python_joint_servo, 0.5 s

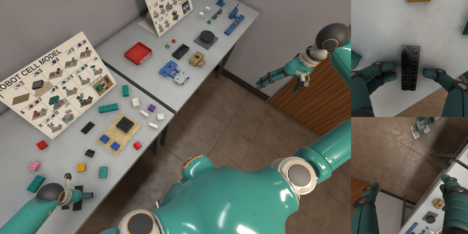R joints 104 102 -59 110 119 -112 -27, 333 -383 344, 1 0 -100, 40 92 0, 126, tips 0 -75 146, 12 74 147, -12 74 147. L joints 64 119 -95 131 -95 46 -74, 221 471 -1, 0 0 -100, -20 -98 0, 47, tips 0 33 129, 12 -31 130, -12 -31 130. Torso joints 474. Base. Camera 96 189 875, 38 -24 -89, -32 -94 12
right.servo_j([1.816, 1.785, -1.033, 1.913, 2.073, -1.959, -0.479])
right.gripper.move(0.126)
right.move_thumb(0.000, -0.075, 0.146)
right.move_index(0.012, 0.074, 0.147)
right.move_middle(-0.012, 0.074, 0.147)
left.servo_j([1.121, 2.080, -1.662, 2.283, -1.662, 0.806, -1.295])
left.gripper.move(0.047)
left.move_thumb(0.000, 0.033, 0.129)
left.move_index(0.012, -0.031, 0.130)
left.move_middle(-0.012, -0.031, 0.130)
torso.move(0.474)
base.move(0.000, 0.000, 0.000)

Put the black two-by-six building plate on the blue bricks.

right.servo_j([1.817, 1.785, -1.032, 1.913, 2.073, -1.960, -0.479])
left.servo_j([1.121, 2.084, -1.661, 2.284, -1.654, 0.806, -1.302])
left.gripper.move(0.036)
left.move_thumb(0.000, 0.025, 0.129)
left.move_index(0.012, -0.027, 0.130)
left.move_middle(-0.012, -0.027, 0.130)
